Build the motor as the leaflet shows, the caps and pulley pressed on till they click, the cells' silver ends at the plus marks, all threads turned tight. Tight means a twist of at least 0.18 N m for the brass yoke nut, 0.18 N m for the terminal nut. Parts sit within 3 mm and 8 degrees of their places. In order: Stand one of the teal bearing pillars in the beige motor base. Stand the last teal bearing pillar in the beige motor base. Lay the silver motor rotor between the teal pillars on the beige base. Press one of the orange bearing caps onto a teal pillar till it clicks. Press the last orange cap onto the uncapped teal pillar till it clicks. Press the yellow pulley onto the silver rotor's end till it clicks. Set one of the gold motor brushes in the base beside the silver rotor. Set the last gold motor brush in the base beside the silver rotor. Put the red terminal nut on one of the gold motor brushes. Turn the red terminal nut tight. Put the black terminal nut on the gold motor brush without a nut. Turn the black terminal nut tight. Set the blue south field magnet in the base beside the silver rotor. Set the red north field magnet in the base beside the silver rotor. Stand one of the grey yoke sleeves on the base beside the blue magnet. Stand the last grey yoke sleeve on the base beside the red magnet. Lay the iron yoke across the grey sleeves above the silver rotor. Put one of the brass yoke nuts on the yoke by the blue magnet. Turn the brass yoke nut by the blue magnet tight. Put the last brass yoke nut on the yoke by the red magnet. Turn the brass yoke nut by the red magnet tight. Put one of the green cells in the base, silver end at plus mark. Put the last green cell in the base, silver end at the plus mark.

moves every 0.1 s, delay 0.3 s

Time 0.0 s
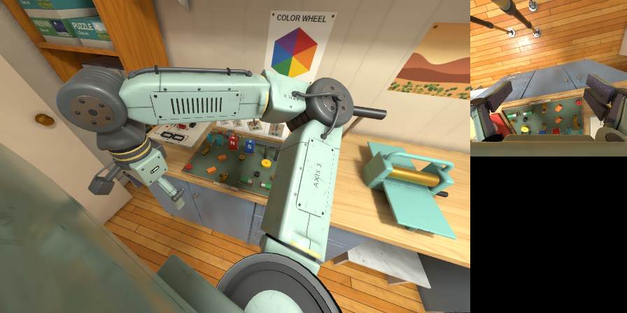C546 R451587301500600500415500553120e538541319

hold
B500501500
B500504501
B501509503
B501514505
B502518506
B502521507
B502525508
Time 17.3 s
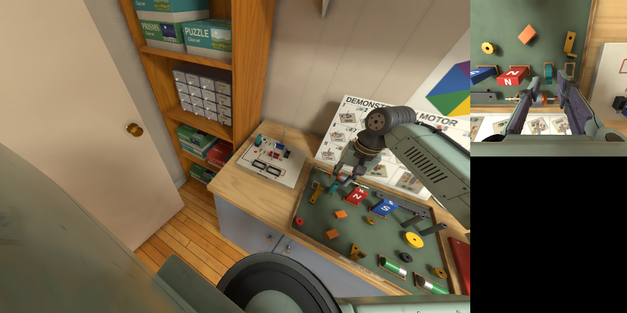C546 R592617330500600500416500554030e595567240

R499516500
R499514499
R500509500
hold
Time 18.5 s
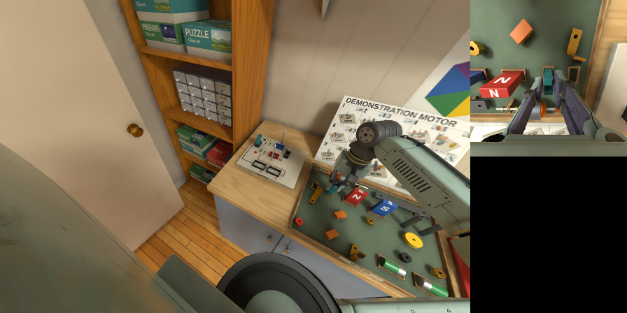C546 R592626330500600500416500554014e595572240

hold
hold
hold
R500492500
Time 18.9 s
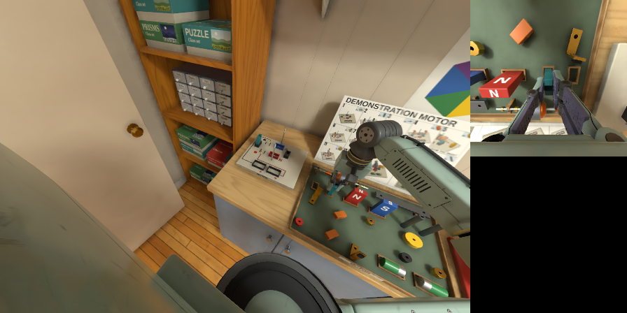C546 R592626330500600500416500554013e595572240

R499483502
R492474512
R485470523e497482525
R475479537e495484539
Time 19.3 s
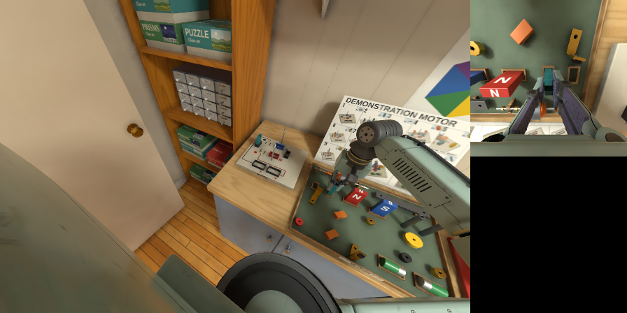C546 R592624330499600500416500554013e595570240

R468491549e493492550
R465499554e489496556
R463501556e485498556
R464501555e481499554
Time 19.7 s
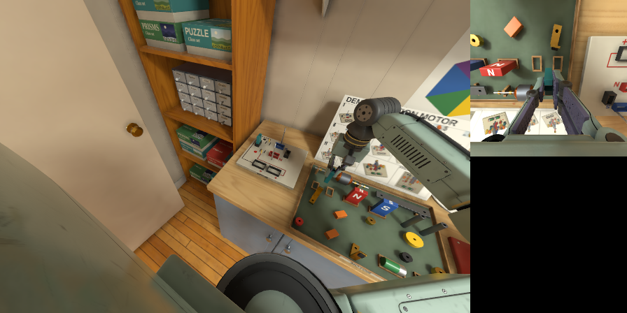C546 R582613346499600500416500554013e593564257

R466500553e477500554
R471502545e478501544
R478504532
R488504518
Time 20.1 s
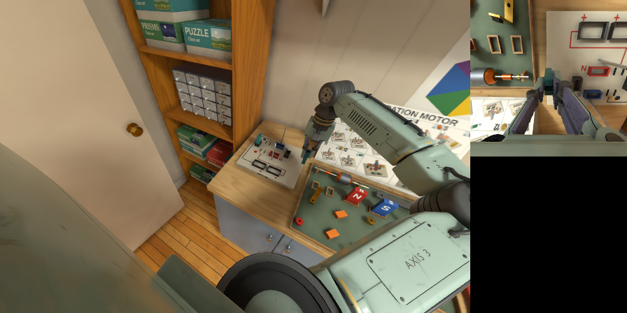C546 R569613367499600499416500554013e585563283

R496504507
R500503501501500500500
hold
hold
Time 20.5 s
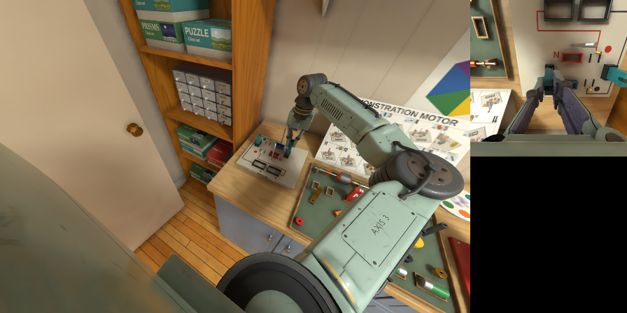C546 R561615379500600500416500554013e580564292

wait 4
R500501500
R500502500
R500503501
R500504500
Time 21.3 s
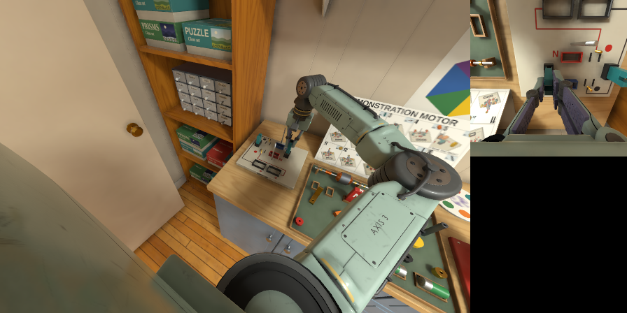C546 R561615379500600500416500554013e581564291

R500504500
R500504500
R500505500
R500505500
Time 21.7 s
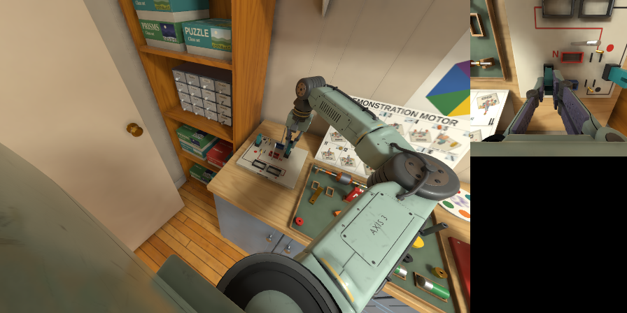C546 R561617379500600500416500554013e581565291

R500505500
R500505500
R500505500
R500504500
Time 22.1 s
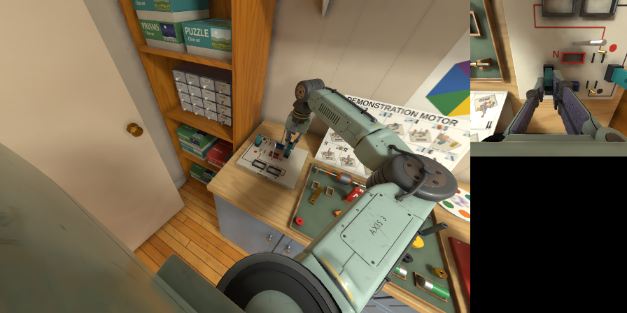C546 R561619379500600500416500554013e581566292

R500505500
R500505500
R500504500
hold
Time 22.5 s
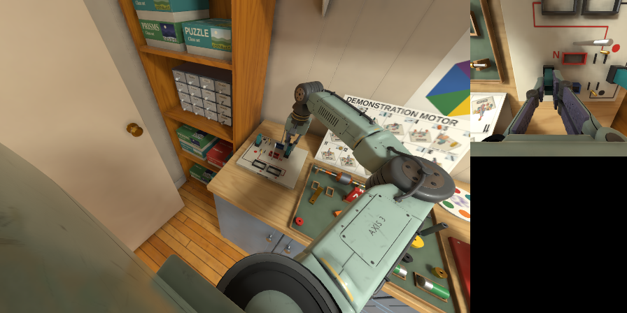C546 R561621379500600500416500554013e581567291

hold
R500501500500499500510
R500501500500499500508
R500501500500500500500
hold
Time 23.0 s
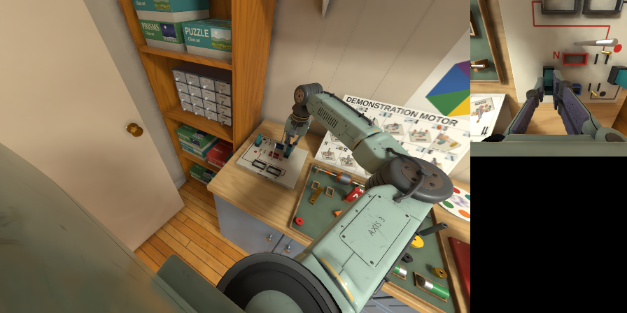C546 R561622379500600500415500553013e581568291

hold
hold
R500493500
R501485500e499489498
R503476498500497500500
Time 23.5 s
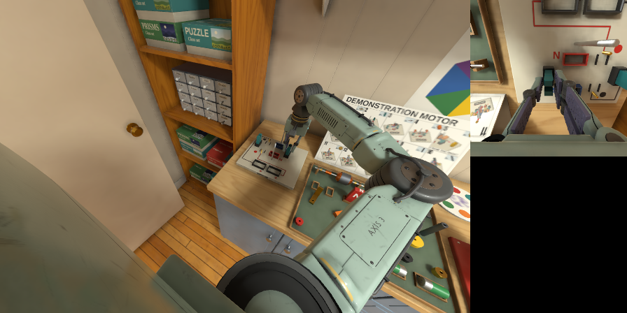C546 R561622379500600500415500553021e581568291

R507473494500493500506
R518481487500484500500
R528493479500475500521
R536499473500467500500e517502469
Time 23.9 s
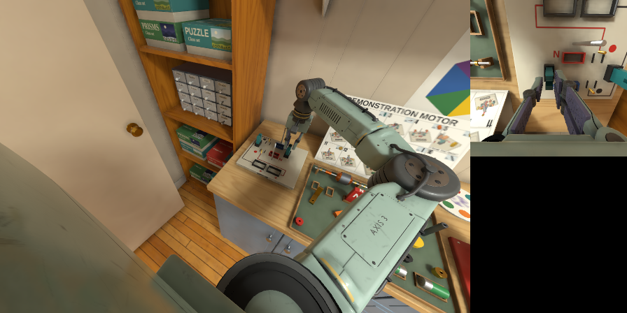C546 R562614379500600500414500550021e581563290

R540500470500464500524e516501468
R541501469499463500500e514503469
R541503470499462500514e513508468
R542505469500461500500e512508469
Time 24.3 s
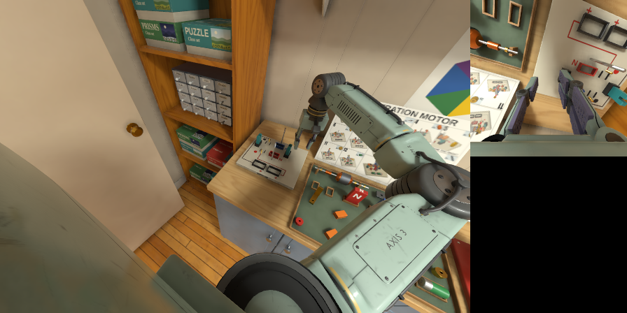C546 R574611369500600501401500512045e588564278

R542508469500462500500e510507470
R540511470500463499500
R539512471500463499500
R531511476499470500500
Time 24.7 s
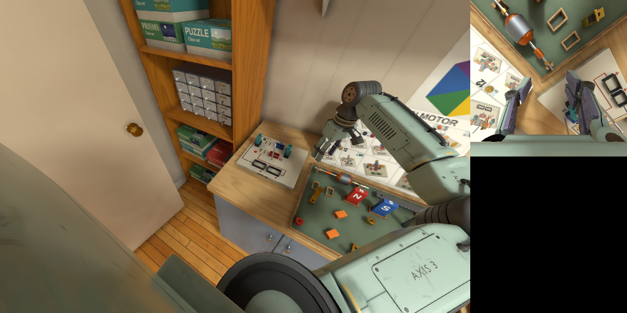C546 R592613355499600500410499456063e593567264

R523509483499479500500
R512505492500489499500
Re500497496
R500501500
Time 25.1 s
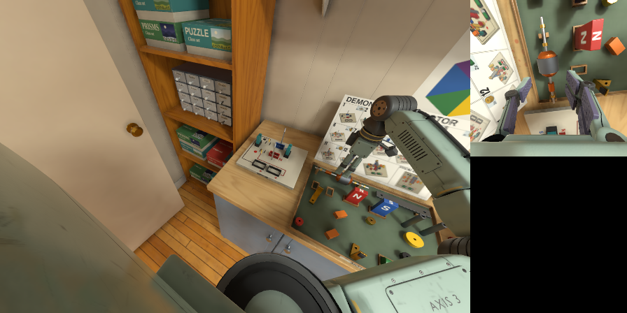C546 R608618343499600500443499418063e595571255

hold
hold
hold
hold
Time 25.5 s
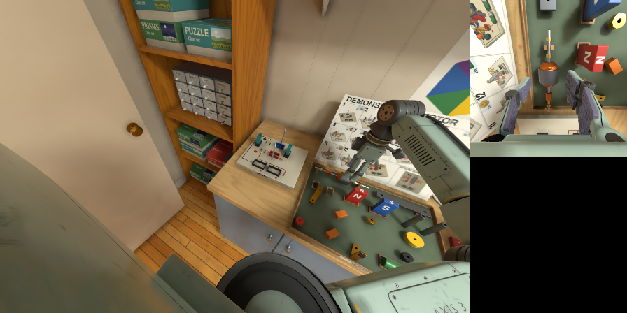C546 R609618342500600500446500416063e595570254

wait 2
R500502500
R500505500
R500510500
R500514500
R500519500
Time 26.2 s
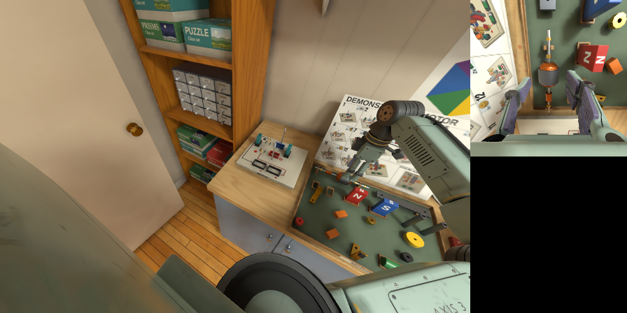C546 R609619342500600500446500416062e595571254

R500520500
R500516500
R500510500
R500504500
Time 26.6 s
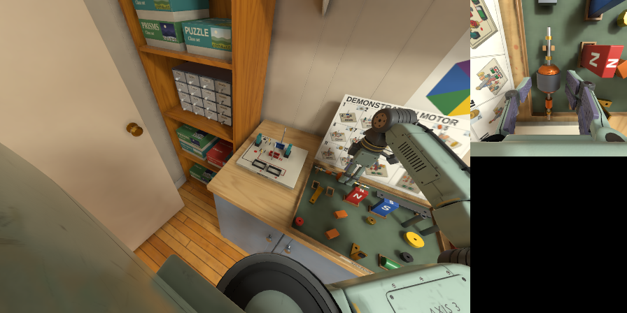C546 R609626342500600500446500416063e595575253

R500501500
R500500500500500500473
hold
hold
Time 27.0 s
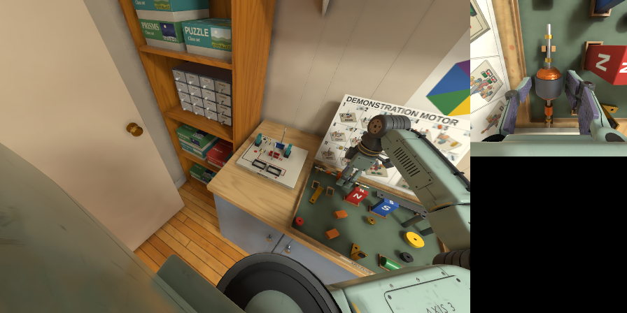C546 R609629342500600500446500416063e595577253

hold
hold
hold
hold
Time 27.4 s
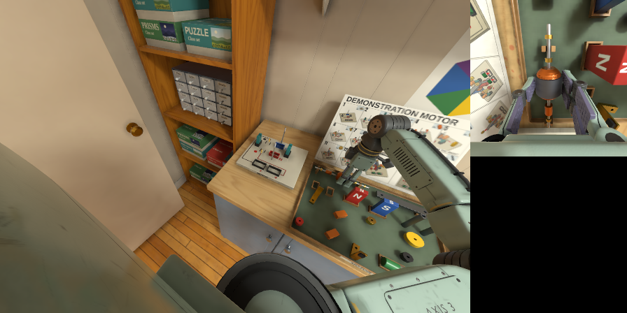C546 R609629342500600500446500416046e595577253

hold
hold
hold
R500493500
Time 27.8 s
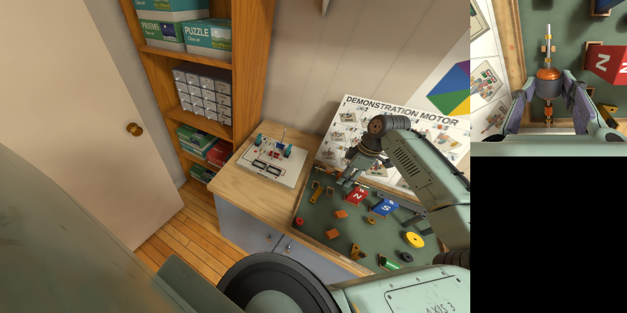C546 R609629342500600500446500416046e595577253

R498485501e499488501
R492471506
R483459513
R469456522
R458463530500499500500e492479530
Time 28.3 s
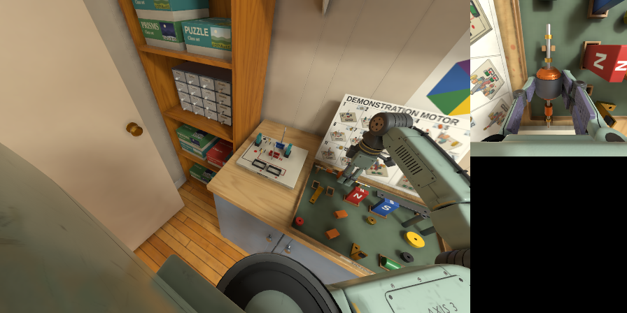C546 R608624342500600500446500416045e595571254

R452476534e490483536
R450489535e489492536
R450498536e487499536
R452498535e484497538
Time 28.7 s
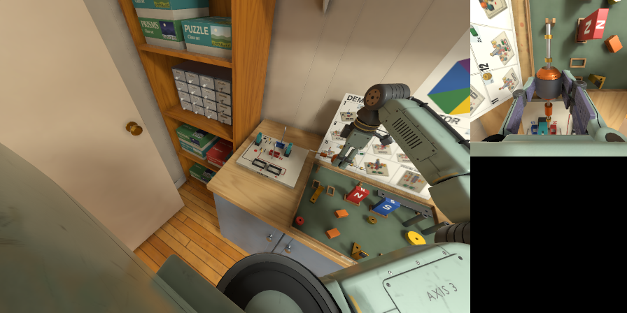C546 R592608355500600500446500416045e592565267

R450498536e481497538
R450498535e478496540
R452500534e476497539
R456502531e476500535
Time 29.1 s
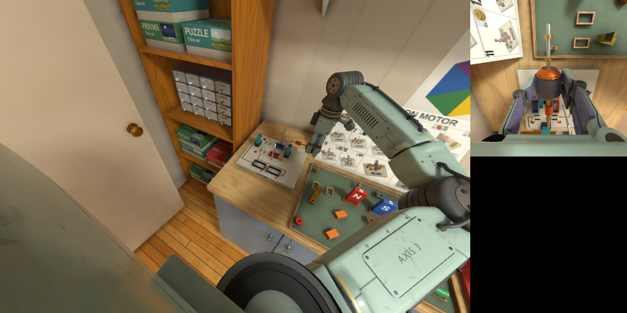C546 R573608369500600499446499416045e585563284

R469509522e483505524
R481516514e491509513
R491515507e497508505
R498510502e500504501
